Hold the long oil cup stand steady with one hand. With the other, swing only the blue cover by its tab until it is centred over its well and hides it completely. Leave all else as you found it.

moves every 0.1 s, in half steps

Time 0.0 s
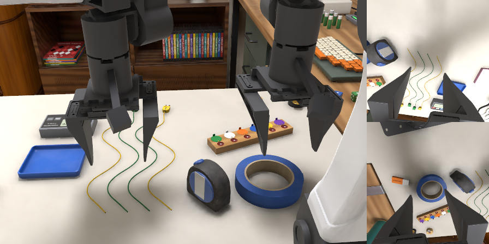C531 R539579361500600497401500490075 L474580361498600499400498491075

R500500500500500500460 L500500500500500500460
R499500506500496500460 L503500503501498498460
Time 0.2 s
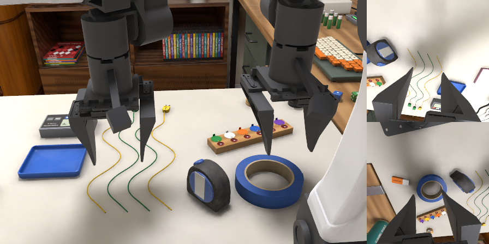C531 R539579361500600497401500489051 L474580361498600499400498490055

R498502514500488500460 L508498508504494495460
R498504530502474501473 L517498516507490490460
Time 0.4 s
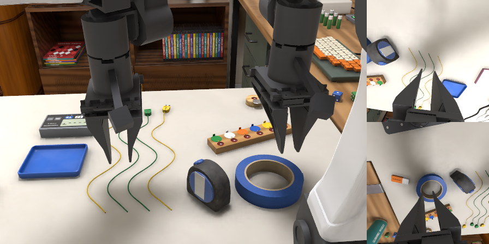C531 R539579362500600497401500487022 L475580361499600500401499489026

R496506544502458501500 L528498525512486483474
R494510559502442501500 L541498537516482478500
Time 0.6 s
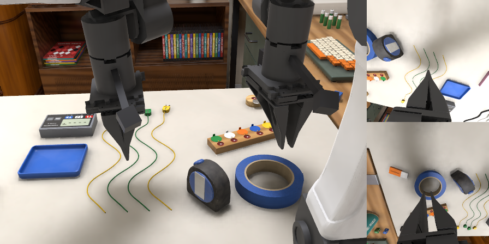C531 R539580366500600497404499470014 L478581364505600504401506484000

R494514569502430501500 L549498547518476473500
R494516576502422501500 L558500553520474469500
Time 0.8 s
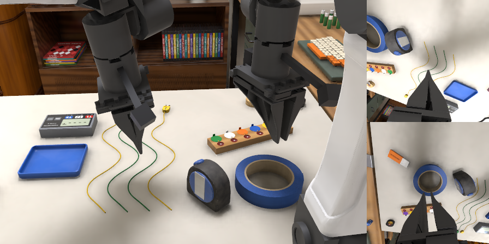C531 R538581373500600497414499449014 L483581369514599511404516477000

R495516578502418501500 L560502554522472468500
R495516583502416501500 L560502552522474468500
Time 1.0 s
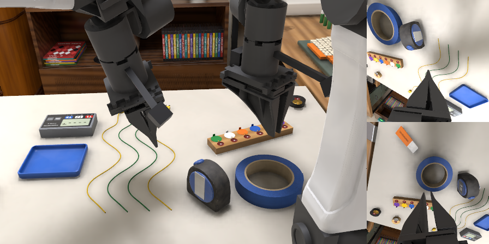C531 R538582380501600498431499428014 L489582374522596519408527470000

R495518583502416501500 L558502553522472468500
R494520585502418501500 L557504550522472468500
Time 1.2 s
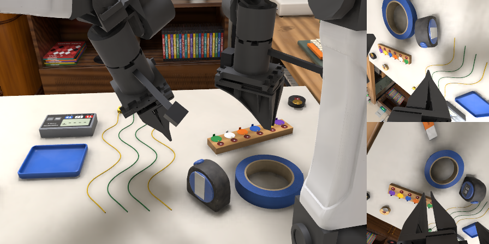C531 R537584387501600498453499412014 L495582379529591528415538465000

R492522584502418501500 L557506550522472468500
R493524582502418501500 L556514548522474470500
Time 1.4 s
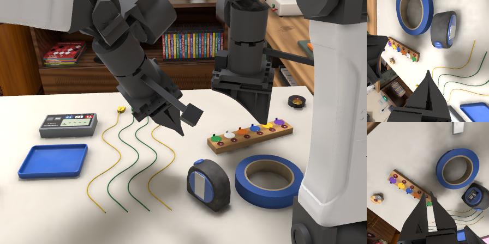C531 R537586393501600498471499404014 L499583382534587535421547461000

R497526579502420501500 L554524547521474472500
R497528573502426501500 L549526543517476475500
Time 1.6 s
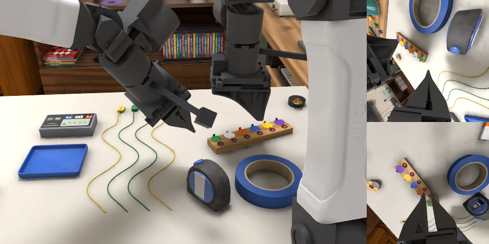C531 R537589402500600499503499400014 L505585388539579546431559458000

R494528565502432501500 L544528539517478477500
R497526553502444501500 L535530530512482481500
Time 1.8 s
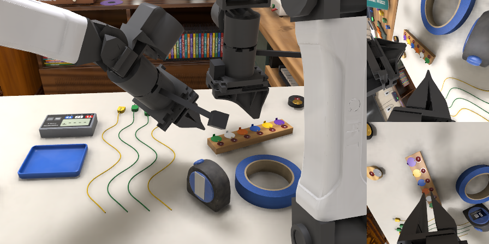C531 R536590406500600499520499402014 L508586391542575552437565457000

R499522543502454501500 L525530522511486485500
R500518530502466501500 L518524514507490490500
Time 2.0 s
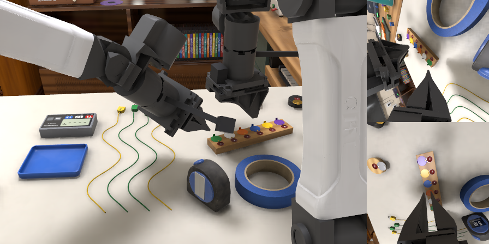C531 R536593411500600500538500407014 L511589394543569558444571457000

R499514522502478501500 L512518507505492493500
L507512503
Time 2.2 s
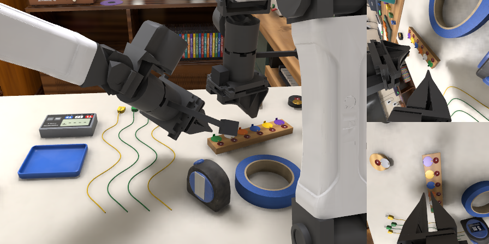C531 R536594412500600500543500410014 L512590395543568559446572456000

R501506507500494500500 L504508500501498498500
R500504504
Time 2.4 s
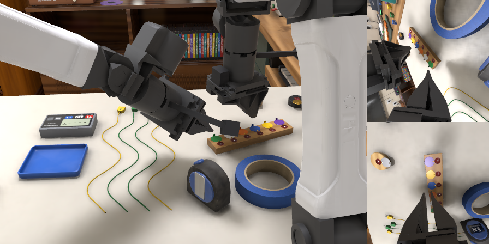C531 R536594413500600500544500410014 L513590395544567560447573457000

hold
L501510498
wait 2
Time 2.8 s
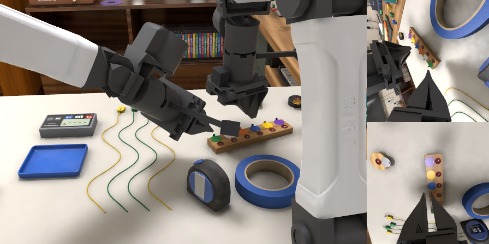C531 R536594413500600500545500411014 L513590395544567560447573456000

R501502503 L503508499
R504504502500502500500 L506512507500500500500
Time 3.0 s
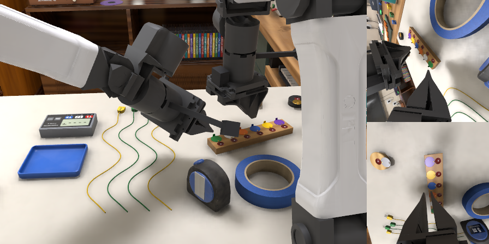C531 R536594413500600500545500411014 L512590395543567560447573456000

R506508502498506499500 L511518515503502499500
R507516503496508498500 L518526519
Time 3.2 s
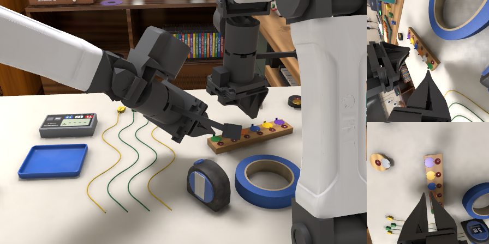C531 R536594413500600500544500410014 L513592396544567560447573457000

R507520503494510498500 L520532524503502499500
R507522503494510498500 L518528525503502497500
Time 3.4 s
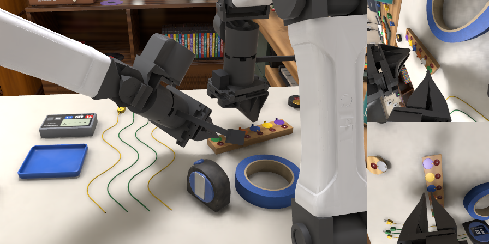C531 R537597413501600498540497409014 L515595398544567560447573458000

R507518505496510498500 L513522521
R505516504496508498500 L502522512500500500500
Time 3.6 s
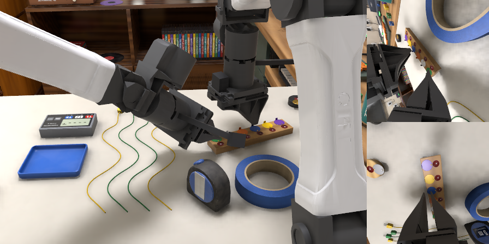C531 R537599413501600496538496408014 L516597400545566560447574459000

R503514503496506498500 L495526502497500503500
R503512503 L491532496495502507500
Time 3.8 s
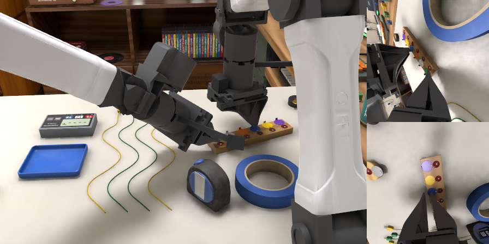C531 R537599413501600495537495407014 L516599400545566560447574458000

R504508502499504497500 L487538490493502510500
L480550485491502516500
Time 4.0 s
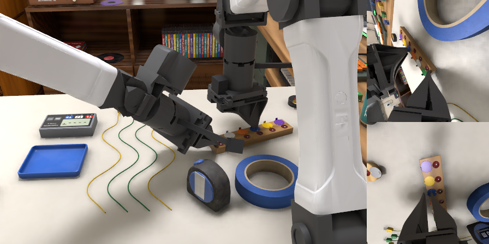C531 R537600413502600495536495407014 L515600399544568559445572458000

L473562482488500519500
R503502503500502500500 L462580477483500523500
L455594474481500529500
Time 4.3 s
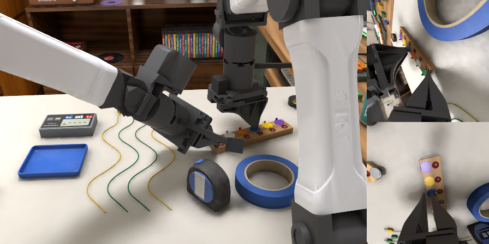C531 R537600413502600495535494407014 L515601399543568559445572457000

L457596468481502529500
hold
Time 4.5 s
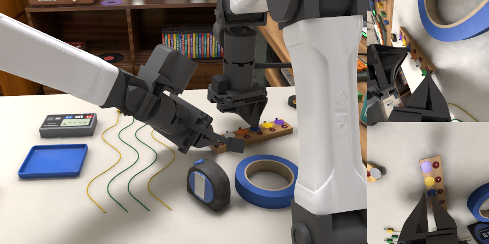C531 R537600413502600495536495407014 L515601400543568559445572458000

hold
R501502503500502500487
hold
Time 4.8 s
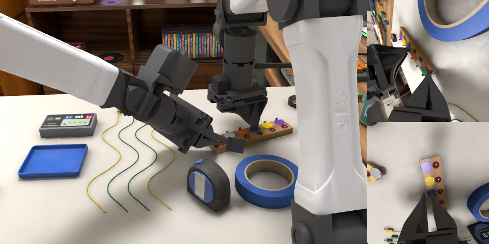C531 R537600413502600495535495407007 L516601400543568559445572458000

hold
hold
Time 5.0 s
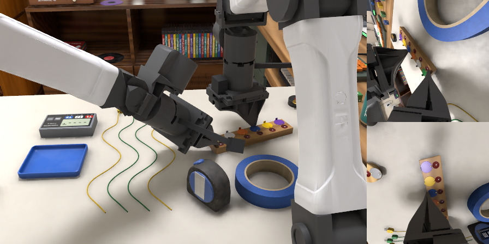C531 R537600413502600495535495407000 L516601400543568559445572458000

R501502503500504500500
R503502503503510499500
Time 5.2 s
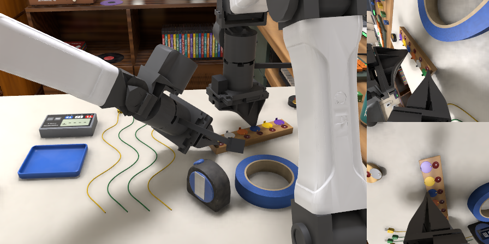C531 R537600413502600495534495406000 L516601400543568559445572458000

R503500503503524499500
R508502501501542498500
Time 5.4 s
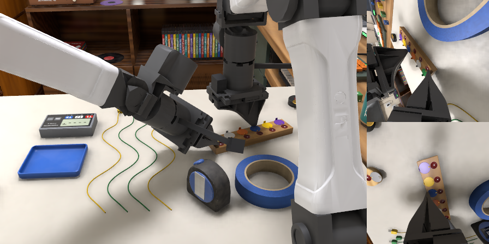C531 R538600413502600495526495403000 L516601400543568559445572458000

R511500500502560496500
R513502499502574496500
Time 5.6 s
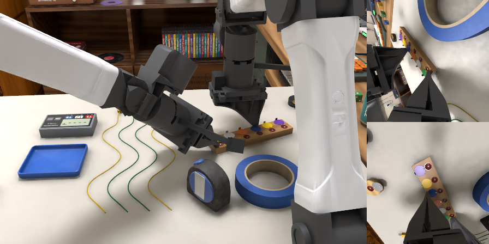C531 R539600413502600496505496400000 L516601399543568559445572458000

R513502499502584496500
R514502497502586496500
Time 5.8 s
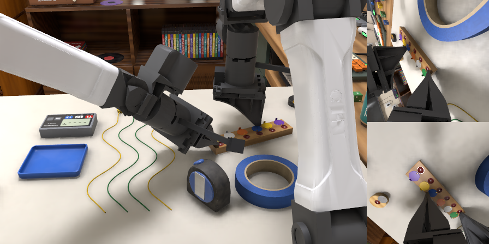C531 R540600413502600496478496403000 L515601400543568559445572458000

R515500496500586496500
R513500495500586496500
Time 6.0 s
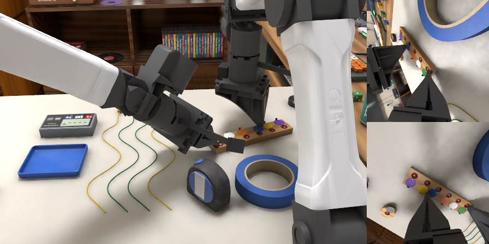C531 R541600413502600495452497412000 L515601400543568559445572458000

R511502494502586496500
R512502492502586494500
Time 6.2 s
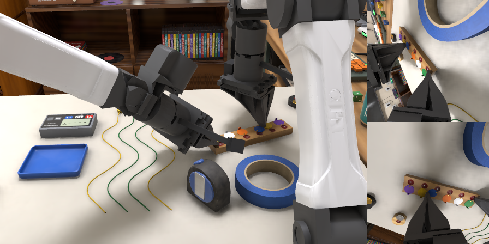C531 R542600412502600495429498429000 L515601399543568559445572458000

R511502489502586494500
R508502491502586496500
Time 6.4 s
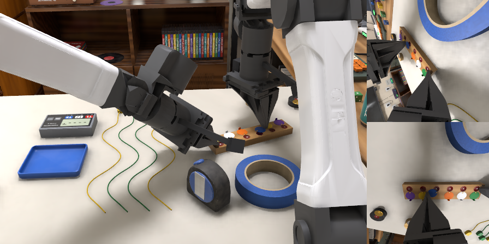C531 R542600411502600496412500452000 L515601400543568559445572458000

R507500490502586496500
R507500490502586494500
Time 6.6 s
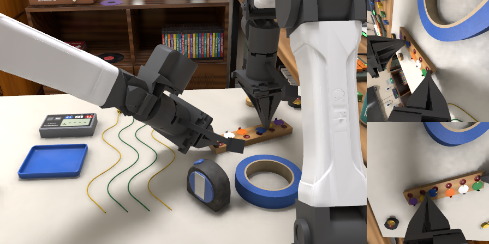C531 R543600410502600496403501478000 L515601400543568559445572458000

R505500489504586495500
R503500488504586495500
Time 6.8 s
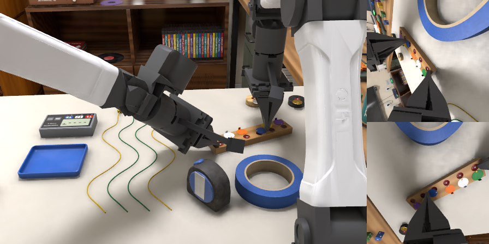C531 R543600408502600496400502505000 L515601400543568559445572458000

R501500487502586494500
R500500489502586496500
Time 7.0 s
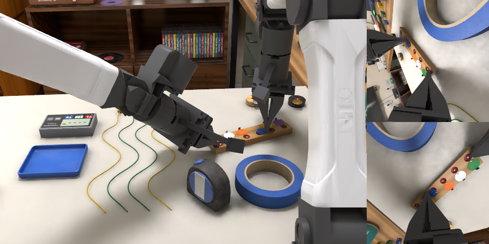C531 R542600407502600496403503526000 L515601400543568559445572458000

R498500490503586497500
R498500490504586495500
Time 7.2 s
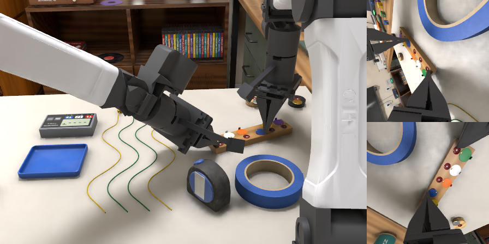C531 R542600406501600496414503552000 L515601400543568559445572458000

R499500493502580494500
R498500495502572496500
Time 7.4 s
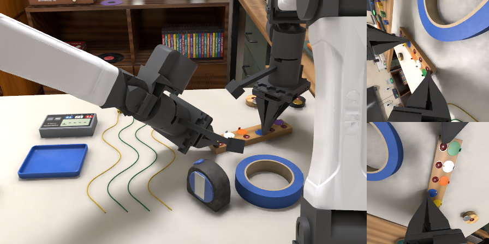C531 R541600405502600496435504576000 L515601400543568559445572458000

R499500497502562496500
R501500498502550496500
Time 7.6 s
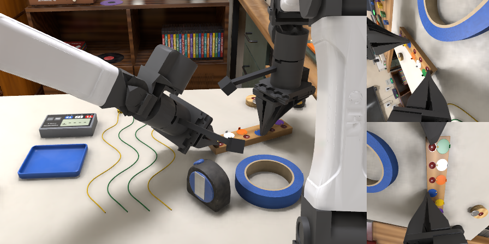C531 R540600405502600496447505585000 L516601399543568559445572458000

R502500501503538497500
R504500502503526497500
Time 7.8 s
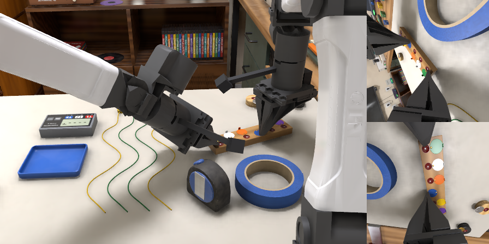C531 R540600405502600496459505591000 L515601400543568559445572458000

R506500502503516497500
R506500502501508498500
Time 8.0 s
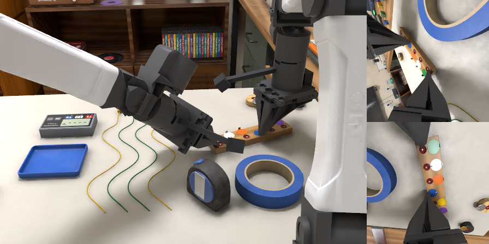C531 R539600405502600496463505593000 L515601400543568559445572458000

hold
hold
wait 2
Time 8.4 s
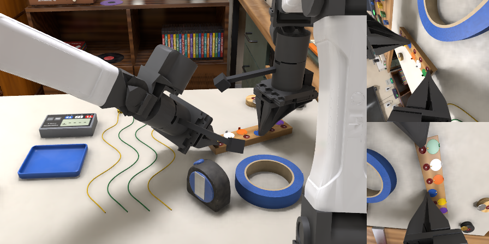C531 R539600404502600496464505593000 L515601400543568559445572458000

R504498500501502498513 L457590468482502527500
R503496499 L461584470483502525500
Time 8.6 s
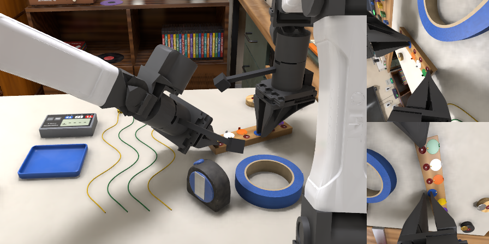C531 R539600404502600496464505593013 L516600399544568559445572458000

R504490502 L466570477485500520500
R505482504503502499500 L472552484489500515500
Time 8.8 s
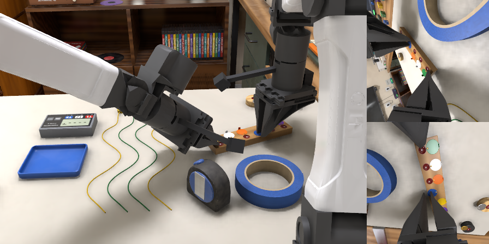C531 R539600404501600495465505593013 L516600400544568559445572457000

R505472504 L485532489494500508500
R503462503 L491508496498500504500
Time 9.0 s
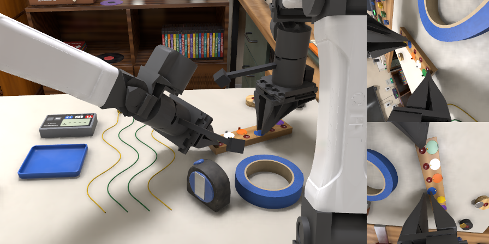C531 R539598404501600496465504593013 L516600399544568559446572458000

R504454502 L493478497500500500500
R503446499 L493448491
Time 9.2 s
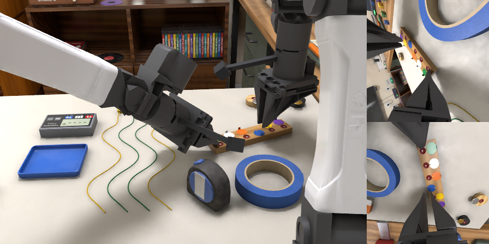C531 R539594405502600496465504593013 L516599399544567559446573458000

R505442493 L483432484
R503444488 L478428475
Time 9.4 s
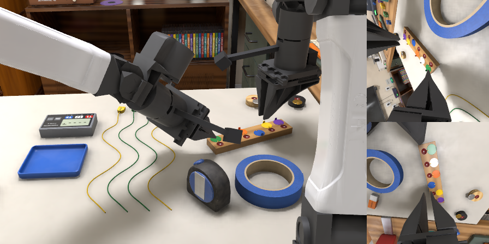C531 R539588404502600496465504594013 L514593397543569559445571457000

R503452477501500498500 L477434466
R504464471498500499500 L477444462
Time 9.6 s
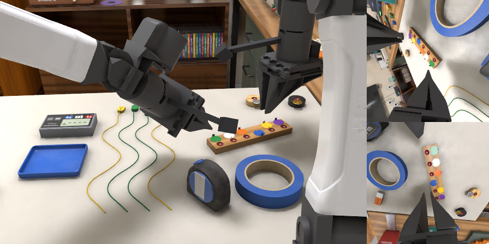C531 R539585402502600496465504593013 L512589395544568559445572457000

R504474476 L480464465
R504484480 L484480476
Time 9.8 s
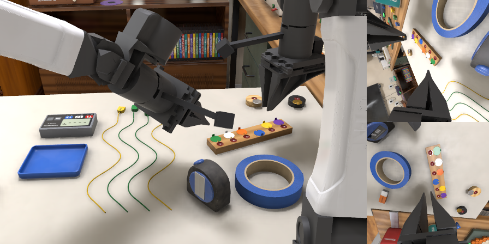C531 R539582400502600496465505594013 L510584392544567559446573458000

R503490488 L488492486
hold
